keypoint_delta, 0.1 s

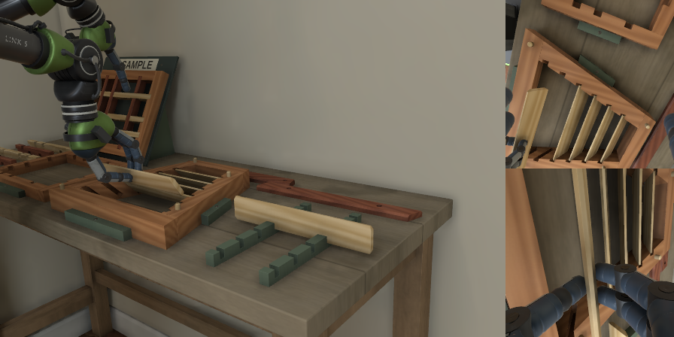R -254 251 925, 41 78 47, 50 -62 60, 3, tips 0 -10 145, 12 11 147, -12 11 147. L -341 108 1121, 0 100 0, 43 -1 90, 126, tips 0 75 145, 12 -74 147, -12 -74 147. Base. Camera 356, -1 27 96, 100 5 0

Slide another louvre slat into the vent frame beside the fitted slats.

R472512512506490511500494505t500514493i500488495m500488495 L501500500500500500500500500 B500500500
